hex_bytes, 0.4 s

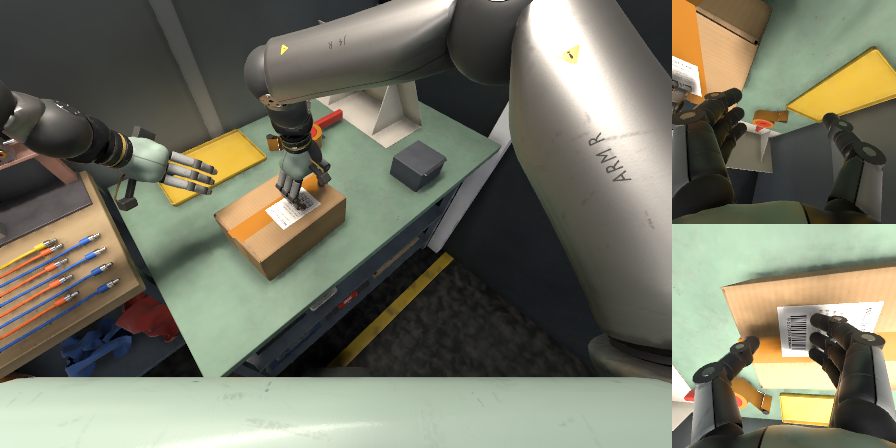R -65 487 437, 7 100 6, -74 9 -67, 59, tips 0 -39 145, 23 38 146, 0 38 147, -23 37 146. L -328 426 425, 25 85 47, -93 8 34, 92, tips 0 56 145, 23 -54 146, 0 -54 146, -23 -54 147. Base. Head 0 55. Camera 618, 0 82 57, 100 0 0

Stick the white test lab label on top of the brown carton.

8067388A18008008008868008008008008008008008008008008008007FF7FA7FD80080080043A800800800800800800800800800800800800800800800800800
